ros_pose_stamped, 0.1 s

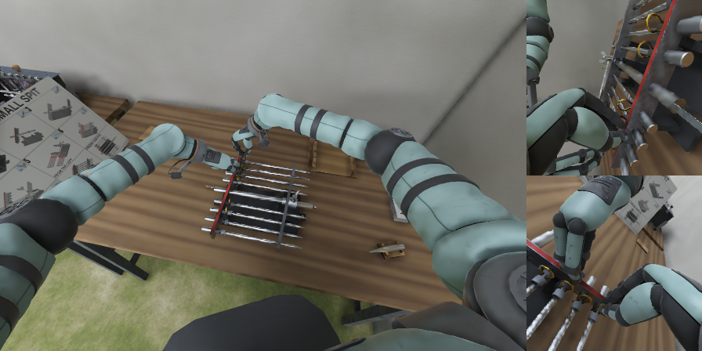R 597 -94 115, -4 -5 -100, 57 82 -6, 0, tips 13 34 104, 18 43 106, 6 44 105. L 551 -43 104, 32 -36 -87, 50 85 -16, 3, tips 13 -31 104, 18 -47 105, 3 -47 105. Base. Camera 108 -20 614, 60 -17 -78, -25 -97 2
right_pose: {position: {x: 0.5966, y: -0.0937, z: 0.1146}, orientation: {x: -0.299, y: -0.954, z: 0.029, w: 0.011}}
right_gripper: {position: 0.0000}
right_thumb: {thumb_x: 0.0130, thumb_y: 0.0339, thumb_z: 0.1037}
right_index: {index_x: 0.0180, index_y: 0.0426, index_z: 0.1056}
right_middle: {middle_x: 0.0063, middle_y: 0.0438, middle_z: 0.1054}
left_pose: {position: {x: 0.5508, y: -0.0432, z: 0.1036}, orientation: {x: 0.237, y: 0.938, z: -0.140, w: 0.208}}
left_gripper: {position: 0.0032}
left_thumb: {thumb_x: 0.0127, thumb_y: -0.0314, thumb_z: 0.1043}
left_index: {index_x: 0.0177, index_y: -0.0470, index_z: 0.1049}
left_middle: {middle_x: 0.0033, middle_y: -0.0474, middle_z: 0.1053}
base: {forward: 0.0000, left: 0.0000, turn_left: 0.000}

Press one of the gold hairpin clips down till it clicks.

right_pose: {position: {x: 0.5978, y: -0.0945, z: 0.1128}, orientation: {x: -0.299, y: -0.954, z: 0.031, w: 0.012}}
right_gripper: {position: 0.0005}
right_thumb: {thumb_x: 0.0172, thumb_y: 0.0658, thumb_z: 0.0847}
right_index: {index_x: 0.0148, index_y: 0.0180, index_z: 0.0915}
right_middle: {middle_x: 0.0040, middle_y: 0.0317, middle_z: 0.0985}
left_pose: {position: {x: 0.5506, y: -0.0430, z: 0.0931}, orientation: {x: 0.240, y: 0.939, z: -0.134, w: 0.206}}
left_gripper: {position: 0.0072}
left_thumb: {thumb_x: 0.0128, thumb_y: -0.0311, thumb_z: 0.1049}
left_index: {index_x: 0.0198, index_y: -0.0541, index_z: 0.1076}
left_middle: {middle_x: 0.0033, middle_y: -0.0476, middle_z: 0.1054}
